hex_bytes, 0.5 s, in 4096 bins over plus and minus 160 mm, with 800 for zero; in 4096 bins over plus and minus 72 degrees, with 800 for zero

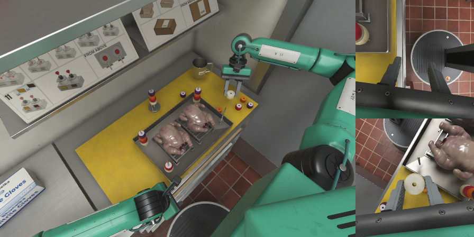R 235 647 524, -5 90 -43, -99 1 12, 37. L -12 764 111, 36 90 24, 56 0 -83, 49. Base. Camera 856, 0 86 52, 100 0 0

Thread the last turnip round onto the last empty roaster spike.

96B87F900800800800B118008008008008008008D6800800800
